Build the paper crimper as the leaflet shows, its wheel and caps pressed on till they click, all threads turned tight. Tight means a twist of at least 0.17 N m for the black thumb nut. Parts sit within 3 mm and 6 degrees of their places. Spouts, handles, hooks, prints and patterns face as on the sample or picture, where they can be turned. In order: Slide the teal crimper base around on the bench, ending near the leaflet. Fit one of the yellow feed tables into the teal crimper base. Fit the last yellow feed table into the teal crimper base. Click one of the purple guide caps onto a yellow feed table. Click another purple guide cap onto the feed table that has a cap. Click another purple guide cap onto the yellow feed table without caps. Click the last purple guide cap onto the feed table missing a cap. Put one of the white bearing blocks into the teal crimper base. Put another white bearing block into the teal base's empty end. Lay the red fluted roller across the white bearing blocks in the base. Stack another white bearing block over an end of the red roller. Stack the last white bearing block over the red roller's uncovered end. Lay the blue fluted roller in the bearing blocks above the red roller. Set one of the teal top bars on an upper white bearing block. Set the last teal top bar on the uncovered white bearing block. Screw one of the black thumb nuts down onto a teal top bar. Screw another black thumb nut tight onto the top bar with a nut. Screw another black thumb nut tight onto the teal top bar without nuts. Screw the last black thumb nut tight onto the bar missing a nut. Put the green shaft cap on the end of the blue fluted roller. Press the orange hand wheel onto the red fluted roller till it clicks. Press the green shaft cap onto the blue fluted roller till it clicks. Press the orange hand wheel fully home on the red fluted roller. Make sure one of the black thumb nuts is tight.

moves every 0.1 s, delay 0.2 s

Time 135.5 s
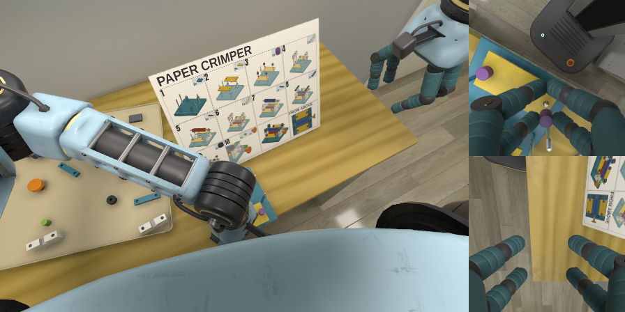C563 R566574320500600500455500589039t519472631i519528631m481528631r481472632e620545273 L499628271507600495444500417000t518506630i519493630m481486631r481513631e423557292 E487563

L499509499
L499508499
L499507499
L499506499
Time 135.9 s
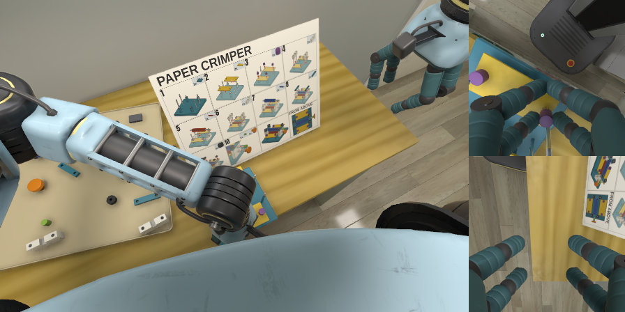C563 R566574320500600500455500589039t519472631i519528631m481528631r481472632e620545273 L499631271507600495444500417000t518506630i519493630m481486631r481513631e424558292 E487563

L499505499
hold
hold
hold
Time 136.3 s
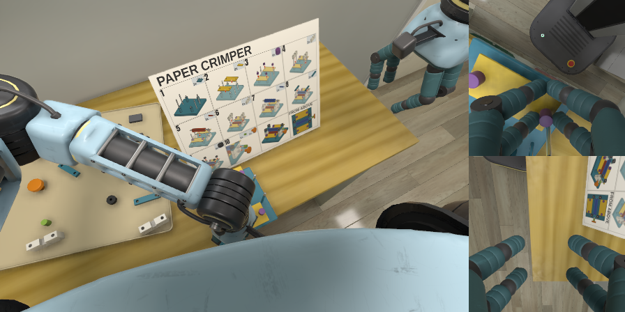C563 R566574320500600500455500589039t519472631i519528631m481528631r481472632e620545273 L499633271507600495444500417000t518506630i519493630m481486631r481513631e424559292 E487563

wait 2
Lt500499499i500502499m500505498r500495498
Lt500504500i500497500m500502499r500499499
Lt500509501i500491501m500498500r500503500
Lt500510501i500490501m500497500r500504500
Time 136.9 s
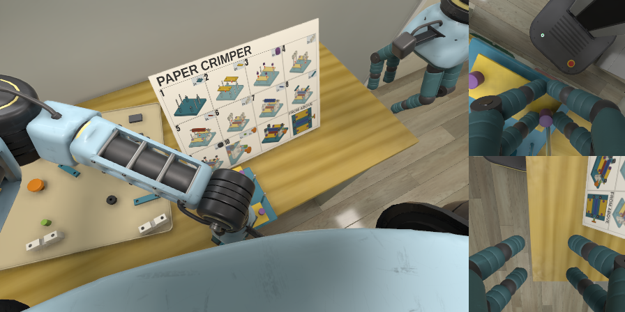C563 R566574320500600500455500589039t519472631i519528631m481528631r481472632e620545273 L499633271507600495444500417000t518506630i519493630m481486631r481513631e424560292 E487563

Lr500504500
hold
hold
hold
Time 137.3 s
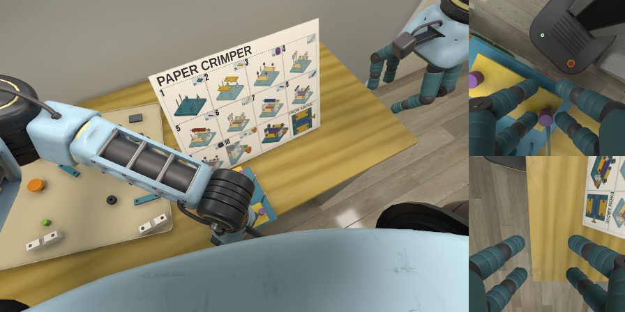C563 R566574320500600500455500589039t519472631i519528631m481528631r481472632e620545273 L499633271507600495444500417017t518517631i519483631m481483631r481517631e424560292 E487563

L500496499
L500488499
L500485499t500495500i500506500m500506500r500495500
hold
Lt500495500i500506500
Lt500495500i500506500m500506500r500495500
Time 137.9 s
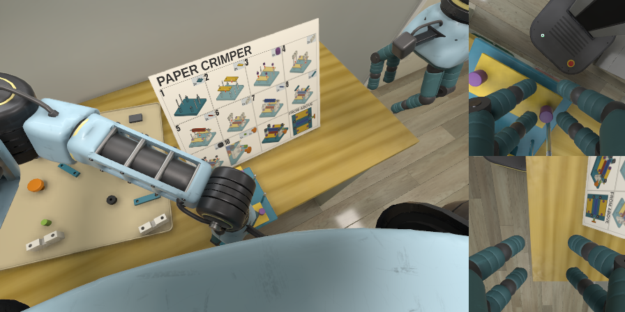C563 R566574320500600500455500589039t519472631i519528631m481528631r481472632e620545273 L499630271507600495444500417016t518516631i519483631m481483631r481517631e423558292 E487563

L499499499t500495500i500506500m500506500r500495500
Lt500495500i500506500m500506500r500495500
Lt500495500i500505500m500505500r500495500
Lr500495500
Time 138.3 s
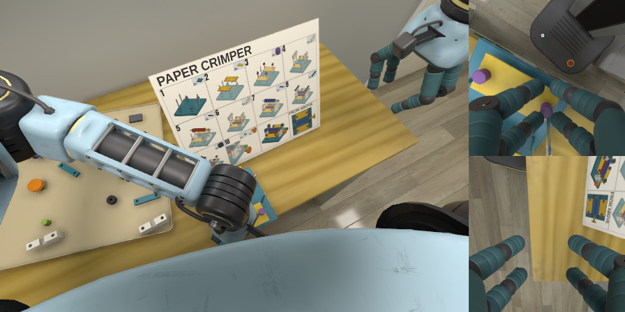C563 R566574320500600500455500589039t519472631i519528631m481528631r481472632e620545273 L500629271507600495444500417002t518509631i519491631m481491631r481511631e423558292 E487563

L499501499t500497499i500505498m500504498r500497499
L499504499t500495498i500508497m500507497r500494498
L499507499
L499510499
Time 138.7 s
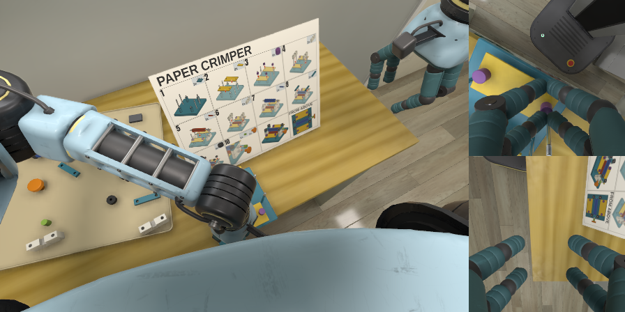C563 R566574320500600500455500589039t519472631i519528631m481528631r481472632e620545273 L499629271507600495444500417000t518506632i519493632m481494631r481507631e423558292 E487563

L499512499
L499515499
L499516499i500507497
L498516499m500504499r500495498
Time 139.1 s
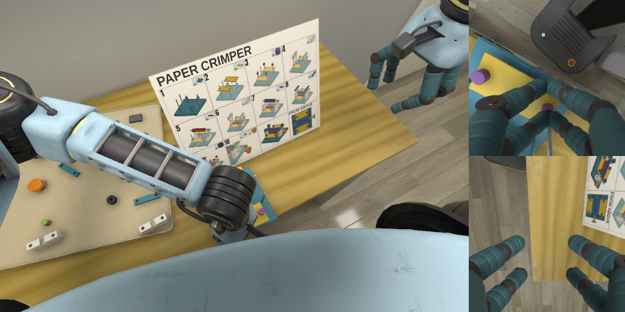C563 R566574320500600500455500589039t519472631i519528631m481528631r481472632e620545273 L500630271507600496444501417000t518506632i519494632m481496630r481508631e424558293 E487563

Lt500496498i500506497
Lm500503500
Lt500497498
Lr500495499
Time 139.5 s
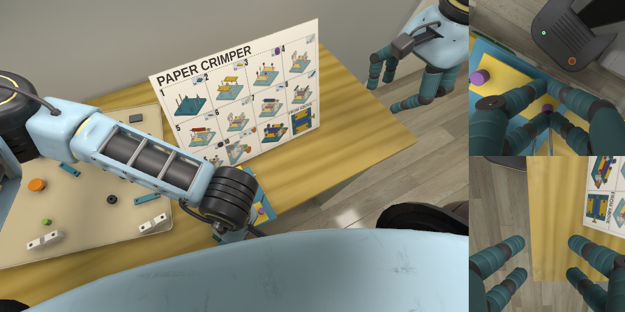C563 R566574321500600500455500589039t519472631i519528631m481528631r481472632e620545274 L499631272506600497444501417000t518506631i519494632m481496628r481509630e424558293 E487563

hold
L498511499i500505497
L498504498
L498500497t500498499i500504498m500501502r500496500
L498498498t500503499i500498499m500496502r500501500
L498491498499499499500t500508500i500492500m500490502r500506501
L498480498499497499500t500509500i500490500m500488502r500508501
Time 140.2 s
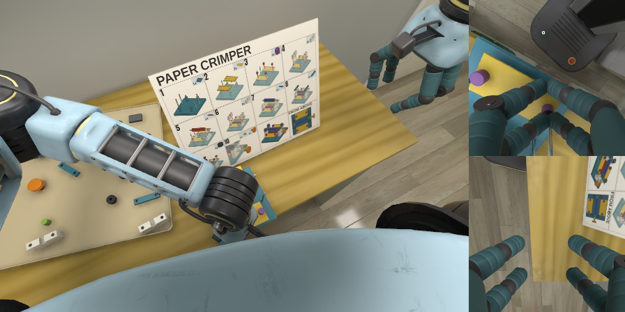C563 R566574321500600500455500589039t519472631i519528631m481528631r481472632e620545274 L499631272506600497444501417000t518506631i519494631m481496629r481508630e424558293 E487563

L494470498500492500500t500513501i500486501m500484502r500512501
L487464500500485500500t500511500i500488500m500487500r500511500
L477469501500479501500t500507500i500492500m500492500r500507500
L467481502501476502500
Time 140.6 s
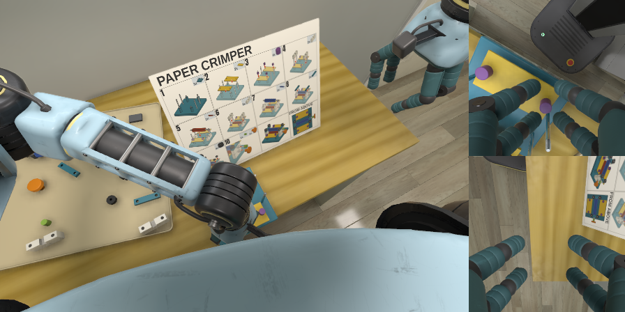C563 R566574320500600500455500589039t519472631i519528631m481528631r481472632e620545273 L499626271507600496446500416015t518516631i519485631m481485631r481516631e423556292 E487563

L459495503501475502500i500499500
L456507504501475502500
L455514504500474502500t500499500i500501500m500501500r500499500
L456518504500474502500
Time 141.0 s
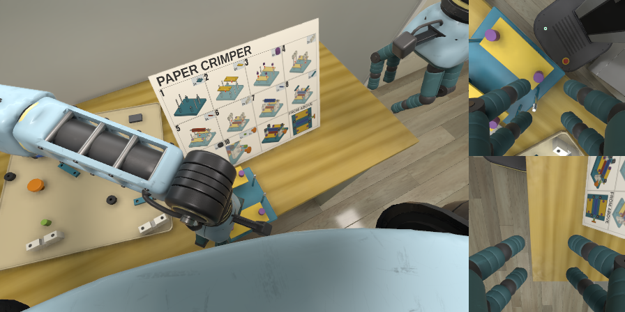C563 R566574320500600500455500589039t519472631i519528631m481528631r481472632e620545273 L491619272506600498467500406030t518523631i519477631m481477631r481523631e414552290 E487563

L456519504500474503500
L458520507500474503500
L458520508500475503500
L458520509500475502500
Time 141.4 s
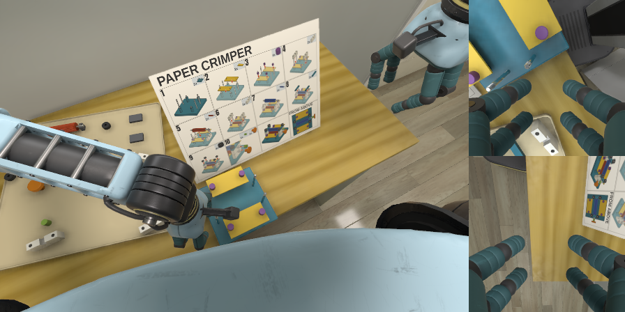C563 R566574320500600500455500589039t519472631i519528631m481528631r481472632e620545273 L477623274505600500494500400028t518522631i519478631m481478631r481522631e400553282 E487563

L456520507500475502500
L455520504500474502500
L456519501500475502500
L458518499499476502500
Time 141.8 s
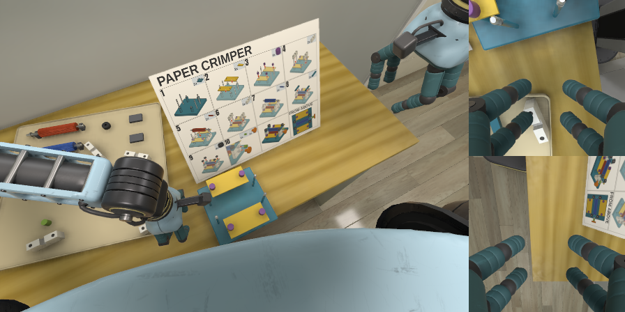C563 R566574320500600500455500589039t519472631i519528631m481528631r481472632e620545273 L464630277503600500521500402028t518522631i519478631m481478631r481522631e389555272 E487563

L466514497499481502500
L478509498500487502500
L488505498
hold
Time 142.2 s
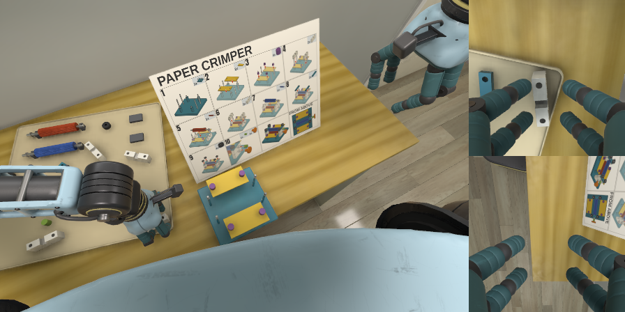C563 R566574320500600500455500589039t519472631i519528631m481528631r481472632e620545273 L452635277501600500546499411028t518522631i519478631m481478631r481522631e380556260 E487563

hold
L499500499500500500500
hold
hold
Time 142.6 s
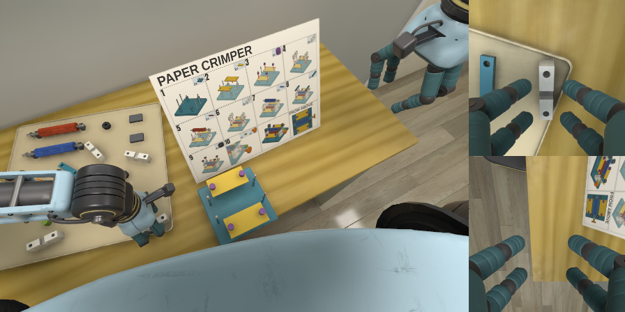C563 R566574320500600500455500589039t519472631i519528631m481528631r481472632e620545273 L449637277500600500551500414028t518522631i519478631m481478631r481522631e379556258 E487563

hold
L500506500
L500512500
L500514500500501500500
L500512499
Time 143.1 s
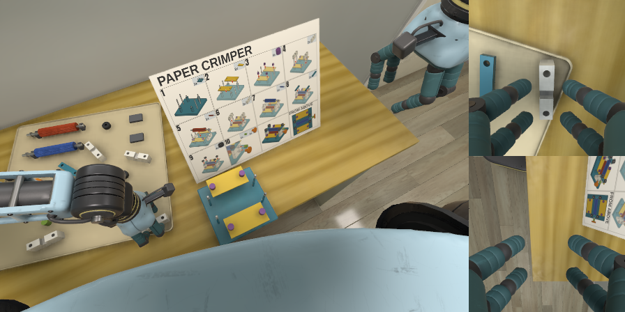C563 R566574320500600500455500589039t519472631i519528631m481528631r481472632e620545273 L448637277500600500551500414028t518522631i519478631m481478631r481522631e379557258 E487563

L500509499
L500506499t500495500i500505500m500505500r500494500
L500504499
L500503499t500495500i500505500r500494500
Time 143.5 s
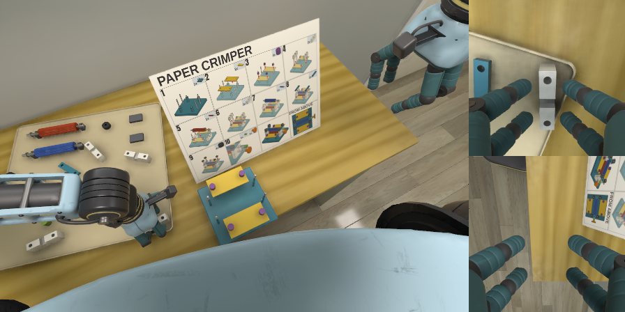C563 R566574320500600500455500589039t519472631i519528631m481528631r481472632e620545273 L449641277500600500550500413028t518522631i519478631m481478631r481522631e380558258 E487563

Lt500495500i500505500m500505500r500494500
Lt500495500i500505500m500505500r500494500
Lt500495500i500505500r500494500
Lt500499500i500502499m500501500r500497499
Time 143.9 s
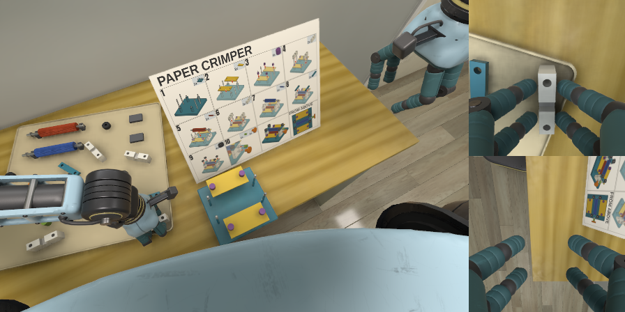C563 R566574320500600500455500589039t519472631i519528631m481528631r481472632e620545273 L449642277500600500550500413017t518516631i519483631m481483631r481515631e380559259 E487563

Lt500495498i500509497m500509497r500491496
Lt500491496i500517493m500516493r500484492
L500498499t500488494i500520490m500521490r500480490
L502487500500502500500i500519491m500520491
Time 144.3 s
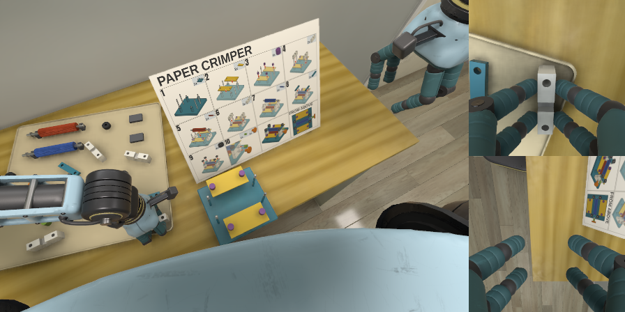C563 R566574320500600500455500589039t519472631i519528631m481528631r481472632e620545273 L449642277500600500550500413013t518514631i519485631m481484631r481513632e380559259 E487563

L505474502500507500500
L513466506500520500500
L522464508500533500500
L529466507500543500500
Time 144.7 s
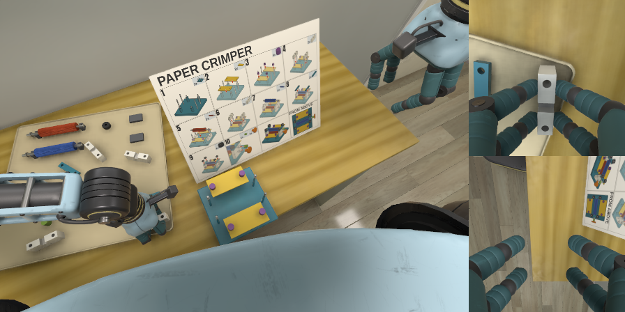C563 R566574320500600500455500589039t519472631i519528631m481528631r481472632e620545273 L449639277500600500548500412010t518513630i519486631m481485631r481512631e380558259 E487563

L533468505500548500500e524479536
L535470501500550500500
L536472498500551500500
L536473499500551500500
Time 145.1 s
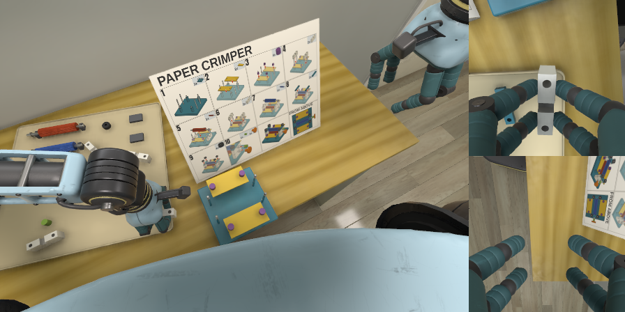C563 R566574320500600500455500589039t519472631i519528631m481528631r481472632e620545273 L457628280500600500511500401010t518513630i519486631m481485631r481512631e384553267 E487563

L537474501500550500500
L538475503500550499500
L539478504500550499500
L536488504500549499500
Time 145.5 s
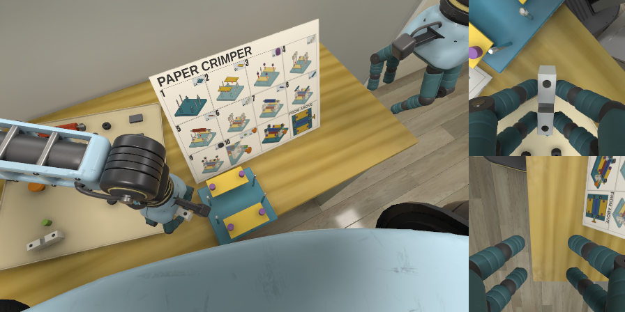C563 R566575320500600500455500589039t519472631i519528631m481528631r481472632e620545273 L468620280499600500458500409010t518513630i519486631m481485631r481512631e394547278 E487563

L530498503500545500500
L521504501500533500500
L512504500
hold
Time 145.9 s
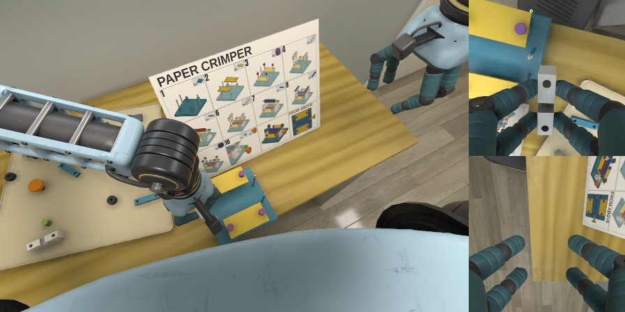C563 R566575320500600500455500589039t519472631i519528631m481528631r481472632e620545273 L479616282500600500418500442010t518513630i519486631m481485631r481512631e405544286 E487563

hold
hold
L499500499500500499500
hold
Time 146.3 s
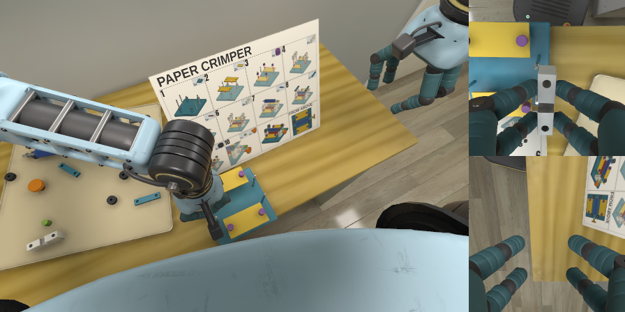C563 R566575320500600500455500589039t519472631i519528631m481528631r481472632e620545273 L482617282500600500410500457010t518513630i519486631m481485631r481512631e408545287 E487563

hold
L505501501501498499500
L509504503501497499500
L510507503
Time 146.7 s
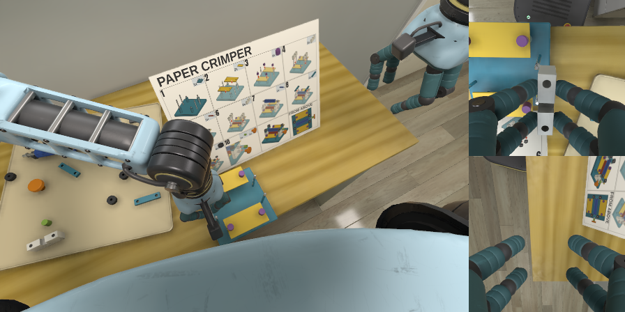C563 R566575320500600500455500589039t519472631i519528631m481528631r481472632e620545273 L482617282500600500410500457010t518513630i519486631m481485631r481512631e408545287 E487563

L506509502
L502509500
L500509499
L499508499
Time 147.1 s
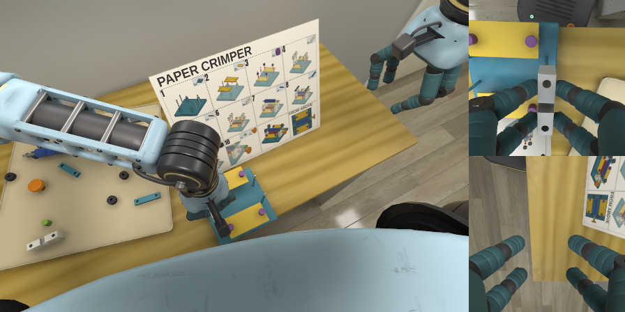C563 R566575320500600500455500589039t519472631i519528631m481528631r481472632e620545273 L485618283501600501411501454010t518513630i519486631m481485631r481512631e410546288 E487563

L499508499
L499509499
L500510498t500490496m500520490
L500511498
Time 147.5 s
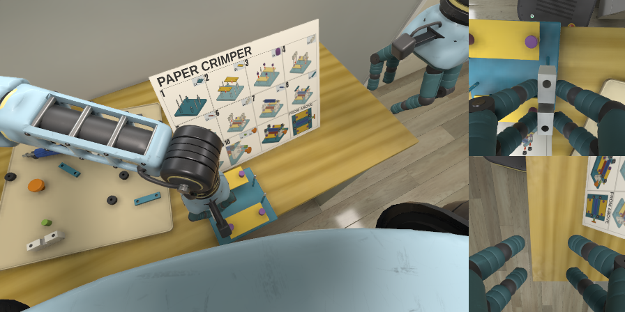C563 R566574320500600500455500589039t519472631i519528631m481528631r481472632e620545273 L485621284501600501411501454010t518513630i519486631m481485631r481512631e411548289 E487563

L499510498
L499508499
hold
hold
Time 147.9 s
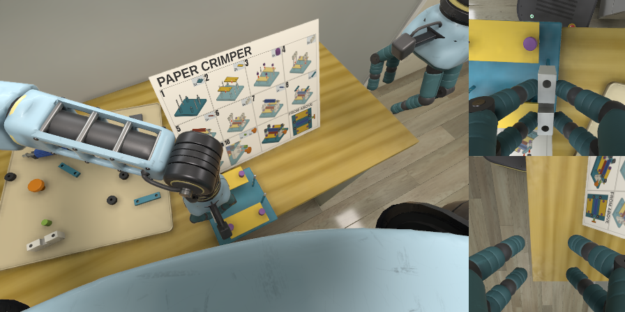C563 R566575320500600500455500589039t519472631i519528631m481528631r481472632e620545273 L485625283501600501411501454010t518513630i519487631m481486631r481512631e411550289 E487563

hold
hold
L499512499
L499525499
L499536499
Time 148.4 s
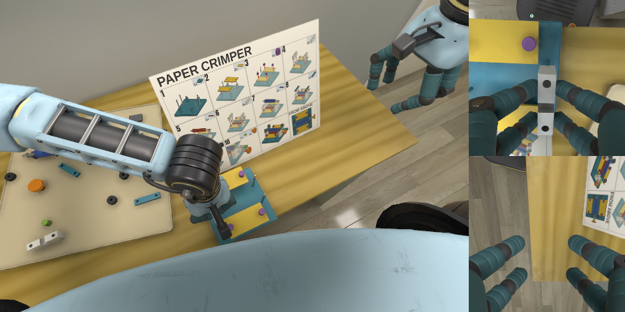C563 R566575320500600500455500589039t519472631i519528631m481528631r481472632e620545273 L485626283501600501411501454010t518513630i519487631m481486631r481512631e411550289 E487563

L499538498
L499530498
L499519498t500492498i500514494m500515494r500486494
L499510499t500497499i500505498m500505498r500495498
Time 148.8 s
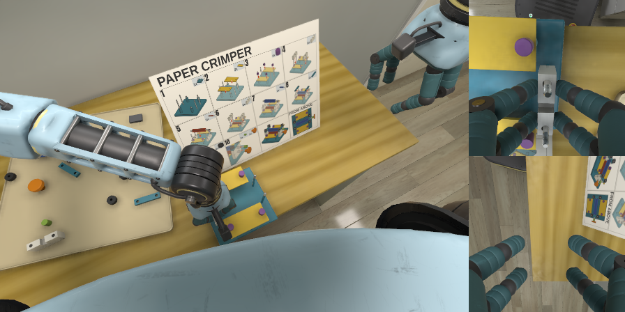C563 R566575320500600500455500589039t519472631i519528631m481528631r481472632e620545273 L485635284501600501411501454010t518513630i519487631m481486631r481512631e413555289 E487563

L500505499t500501500i500499500m500499500r500501500
Lt500503500i500497500m500497500r500503500
Lt500503500i500497500m500497500r500503500
hold
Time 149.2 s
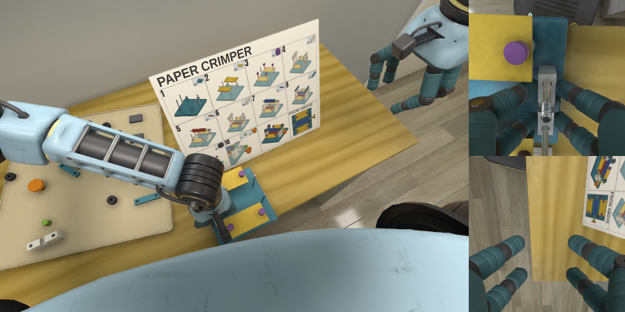C563 R566575320500600500455500589039t519472631i519528631m481528631r481472632e620545273 L485640283501600501411501454012t518514631i519485631m481485631r481513631e414558289 E487563

L499500499i500498500m500499500r500504500
Lt500501500i500498500m500499500
Lt500502500
L499497499
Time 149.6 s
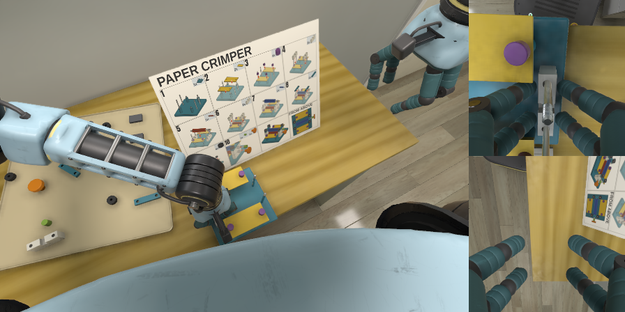C563 R566575320500600500455500589039t519472631i519528631m481528631r481472632e620545273 L485640283501600501411501454018t518517631i519482631m481482631r481517631e414558289 E487563

L499485499500499500500
L499470499500496500500t500503500i500497500m500497500r500503500
L496453499500489500500
L489443501500482500500m500497500
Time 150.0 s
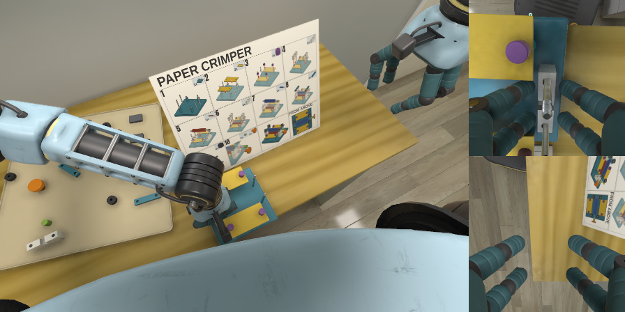C563 R566575320500600500455500589039t519472631i519528631m481528631r481472632e620545273 L485638283501600501411501454021t518519631i519481631m481481631r481519631e413557289 E487563

L473447505500477500500
L456459509500474500500i500499500
L442479512500473501500
L434495514499473501500
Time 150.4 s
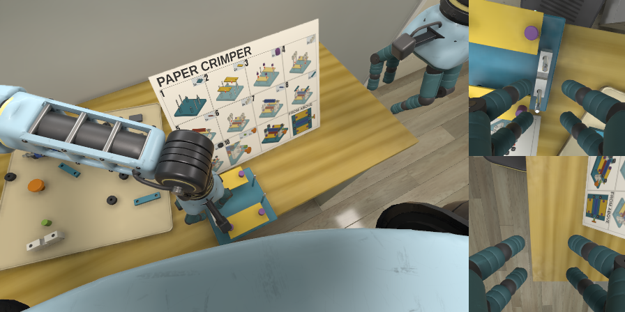C563 R566575320500600500455500589039t519472631i519528631m481528631r481472632e620545273 L481622284501600501421502439027t518521631i519478631m481478631r481522631e408550287 E487563

L430506515499473501500
L428511516499472501500
L428514516500472501500e456500444
L427515514500472501500
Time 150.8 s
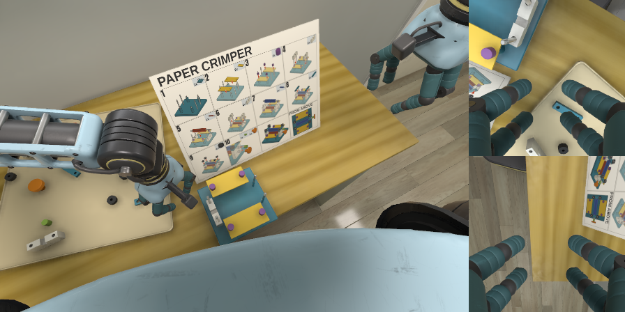C563 R566574320500600500455500589039t519472631i519528631m481528631r481472632e620545273 L462620289501600501441501419027t518521631i519478631m481478631r481522631e391547275 E487563

L427515510500472501500
L427515503500473501500
L427515494500473501500
L429516483500473501500
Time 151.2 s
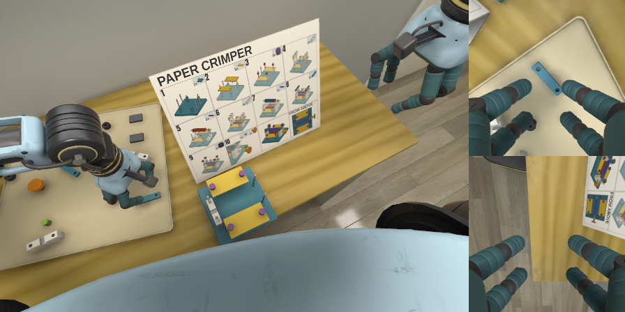C563 R566574320500600500455500589039t519472631i519528631m481528631r481472632e620545273 L440624294501600500468501405027t518521631i519478631m481478631r481522631e378547257 E487563

L432516472500472501500
L435516464500472501500
L437515460499472501500
L438515458499472501500
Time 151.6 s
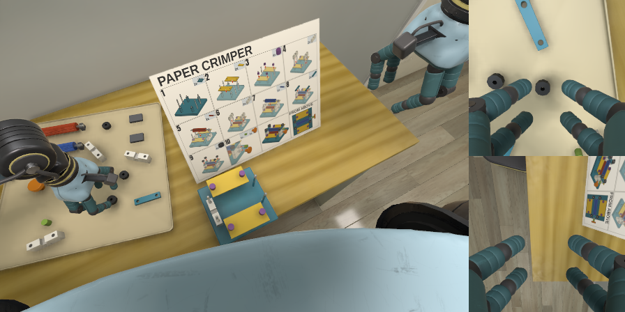C563 R566574320500600500455500589039t519472631i519528631m481528631r481472632e621545273 L419629289501600501496501400027t518521631i519478631m481478631r481522631e372549236 E487563

L438515457499472501500
L440515457499473501500
L446513461500475501500e517502446
L454511467500479501500e516503457
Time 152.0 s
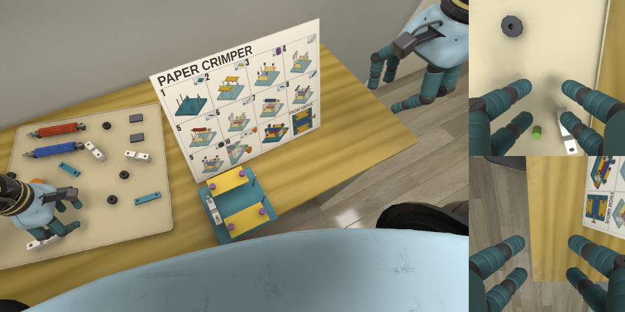C563 R566574321500600500455500589039t519472631i519528631m481528631r481472632e621545273 L400633277501600500525500403027t518521631i519478631m481478631r481522631e373551213 E487563

L468507477500485500500
L481504486
hold
hold
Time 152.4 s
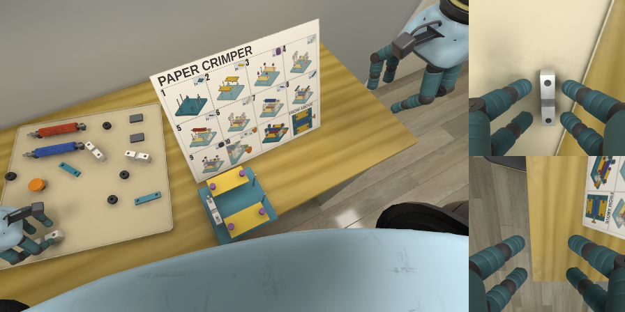C563 R566574321500600500455500589039t519472631i519528631m481528631r481472632e621545274 L387637268501600500544500410027t518521631i519478631m481478631r481522631e377552198 E487563

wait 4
L501500499
L502500499
hold
hold
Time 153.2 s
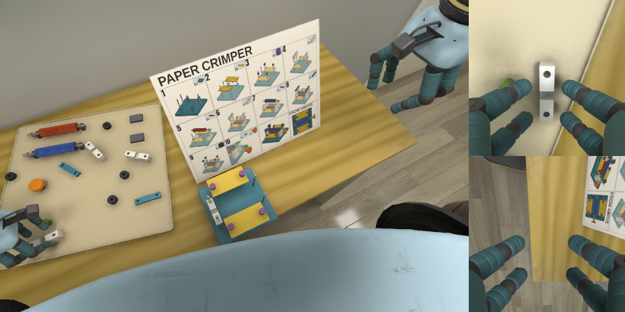C563 R566574321500600500455500589039t519472631i519528631m481528631r481472632e621545274 L385637267501600500547500412027t518521631i519478631m481478631r481522631e378552197 E487563

hold
hold
L509499504
L518499509
L525498512
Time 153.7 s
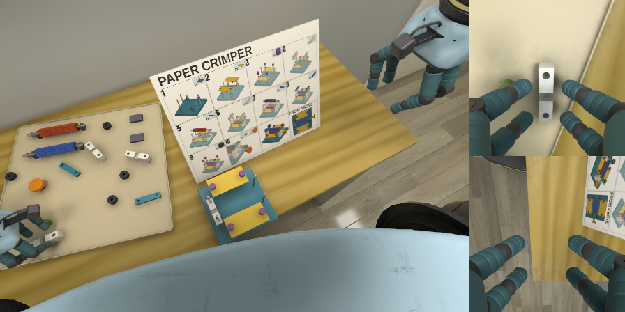C563 R566574321500600500455500589039t519472631i519528631m481528631r481472632e621545274 L385637267501600500547500412027t518521631i519478631m481478631r481522631e378552197 E487563

L525499512
L519499509500500500500
hold
hold
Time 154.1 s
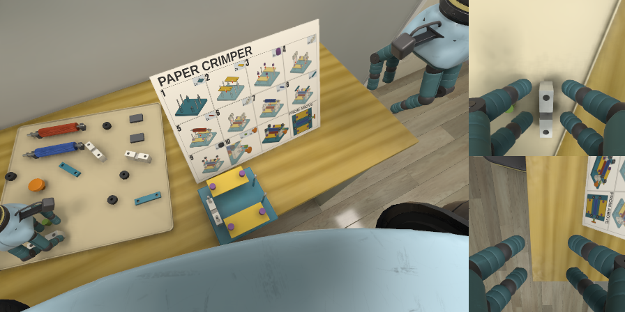C563 R566574321500600500455500589039t519472631i519528631m481528631r481472632e621545274 L392637270500600500547500412027t518521631i519478631m481478631r481522631e376552201 E487563

hold
L501499499
hold
L502497500
L509485504
L517470508
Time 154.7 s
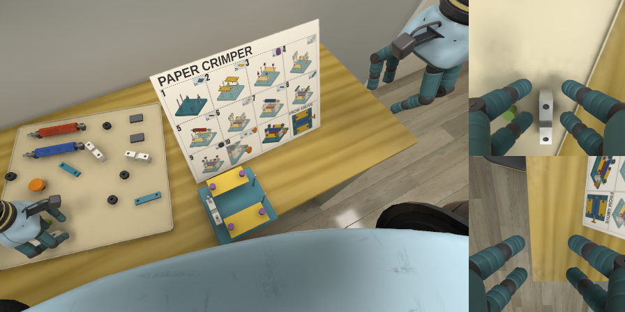C563 R566574321500600500455500589039t519472631i519528631m481528631r481472632e621545274 L394637271500600500547500412027t518521631i519478631m481478631r481522631e375552204 E487563

L527454513
L533447516
L533456516
L530471514
